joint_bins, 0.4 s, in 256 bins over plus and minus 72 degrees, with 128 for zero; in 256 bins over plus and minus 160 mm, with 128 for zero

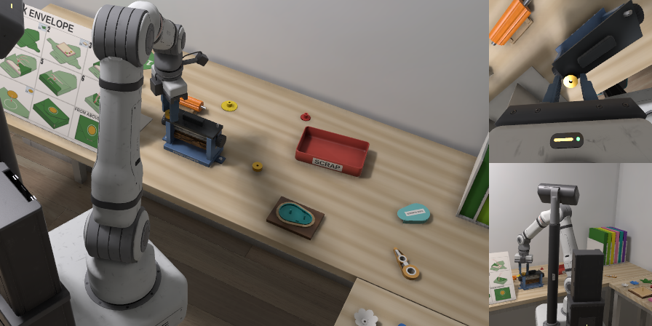R joints -39 15 115 0 50 -129, 405 282 116, 0 0 -100, -20 -98 0, 35. Torso joints 401. Base. Camera -347 -748 1205, 50 50 -70, 74 -67 6

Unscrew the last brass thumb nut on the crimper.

128 128 128 128 128 208 81 128 128 128 128
